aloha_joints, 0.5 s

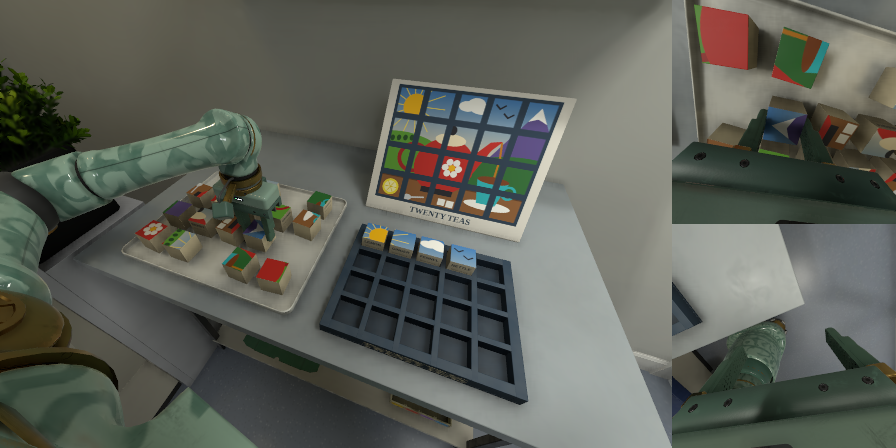R joints 84 77 -69 143 -130 116 -154, 350 -291 79, 0 0 -100, 0 -100 0, 110. L joints 58 73 -43 119 122 -121 -88, 437 371 50, 0 0 -100, -18 98 0, 45. Torso joints 214. Base. Head 30 45. Camera 193 41 449, 61 35 -71, 50 -87 0
[1.015, 1.269, -0.759, 2.072, 2.123, -2.109, -1.539, 0.40, 1.463, 1.340, -1.208, 2.490, -2.274, 2.019, -2.680, 1.00, 0.214, 0.000, 0.000, 0.000, 0.525, 0.785]

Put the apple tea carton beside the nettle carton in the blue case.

[1.368, 1.112, -0.943, 2.064, 2.380, -2.354, -1.011, 0.36, 1.462, 1.341, -1.208, 2.490, -2.274, 2.018, -2.681, 1.00, 0.214, 0.000, 0.000, 0.000, 0.524, 0.785]
